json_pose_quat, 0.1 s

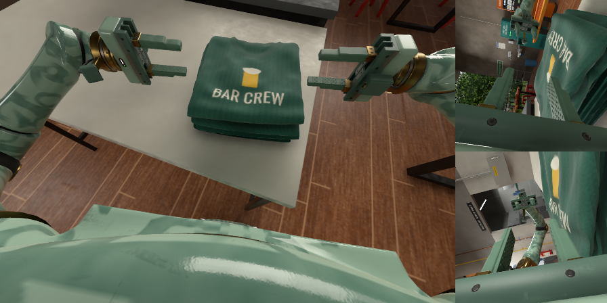R 514 -138 156, 8 99 -9, 0 -9 -100, 48. L 500 155 159, 11 -99 -7, 1 8 -100, 47. Base. Head 8 66. Camera 209 8 372, 40 6 -91, 14 -99 0
{"right": {"position": [0.514, -0.138, 0.156], "rotation": [0.673, -0.739, 0.027, -0.029], "gripper": 0.048}, "left": {"position": [0.500, 0.155, 0.159], "rotation": [0.042, -0.035, 0.732, -0.679], "gripper": 0.047}, "base": [0.000, 0.000, 0.000], "head": [0.141, 1.150]}

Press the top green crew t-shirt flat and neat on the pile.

{"right": {"position": [0.533, -0.114, 0.154], "rotation": [0.683, -0.730, 0.020, -0.024]}, "left": {"position": [0.525, 0.133, 0.158], "rotation": [0.031, -0.028, 0.723, -0.689]}}
